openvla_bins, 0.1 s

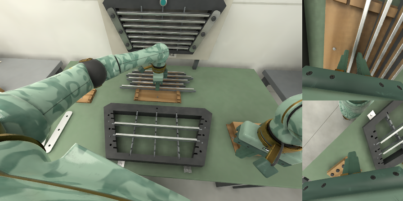R 270 159 371, -1 61 79, -85 -43 32, 0. L 36 -79 698, 0 61 80, 6 -79 61, 22. Base. Head 23 53. Camera 544, 0 -61 -80

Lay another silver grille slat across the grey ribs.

128 128 128 128 128 128 0 128 128 128 128 128 128 0 128 128 128 128 128
